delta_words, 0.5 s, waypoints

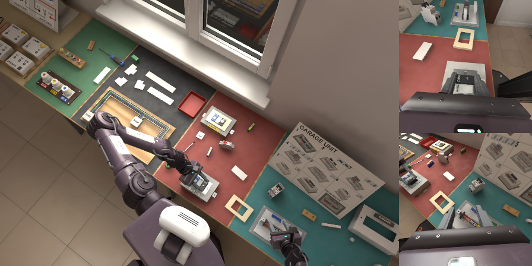R 335 1344 142, -9 71 70, 99 0 12, 50. L 26 1447 331, 60 69 -40, -56 1 -83, 43. Base. Camera 1508, 0 92 38, 100 -1 0

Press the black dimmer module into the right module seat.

R right 0 L down 5 tipaway 0 close 10 B500500500
